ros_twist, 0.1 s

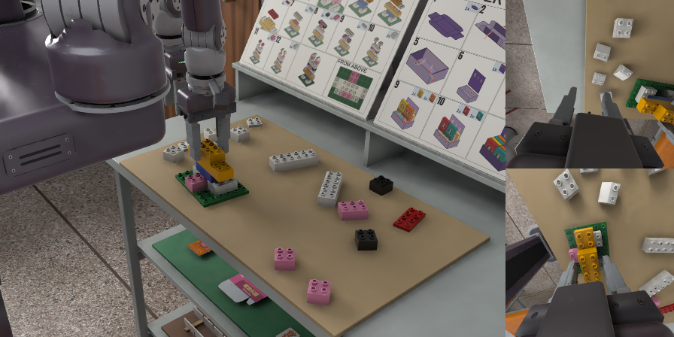R 350 55 90, 0 0 -100, 99 -13 0, 48. L 396 241 106, 0 0 -100, -14 -99 0, 48. Base. Camera -222 -811 639, 53 68 -50, 79 -62 -1

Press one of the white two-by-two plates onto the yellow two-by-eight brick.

right_twist: {linear: {x: 0.002, y: -0.007, z: 0.045}, angular: {x: 0.00, y: 0.00, z: 0.00}}
right_gripper: {position: 0.048}
left_twist: {linear: {x: 0.005, y: -0.028, z: -0.035}, angular: {x: 0.03, y: -0.02, z: -0.04}}
left_gripper: {position: 0.048}
cmd_vel: {linear: {x: 0.000, y: 0.000}, angular: {z: 0.00}}
